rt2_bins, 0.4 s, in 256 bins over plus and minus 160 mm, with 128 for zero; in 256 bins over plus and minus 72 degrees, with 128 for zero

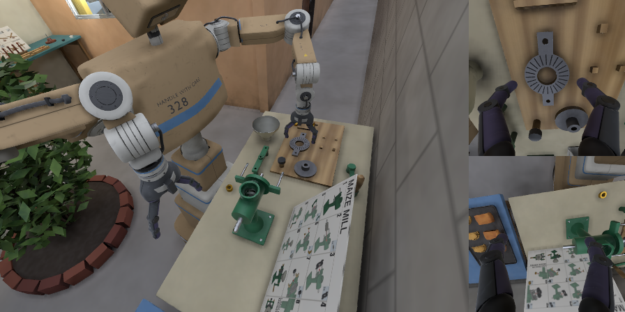R 329 -319 299, 0 0 -100, 0 100 0, 126, tips 0 -74 146, 0 74 147. L 387 290 56, 0 0 -100, 99 15 0, 102, tips 0 59 146, 0 -59 146. Base. Camera 656 -426 754, -48 50 -72, 81 58 -14

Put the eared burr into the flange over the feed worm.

0 128 128 128 128 128 128 0 128 128 128 128 128 128 128 128 108 128 128 128 49 128 128 128 128 128 128 128 128 128
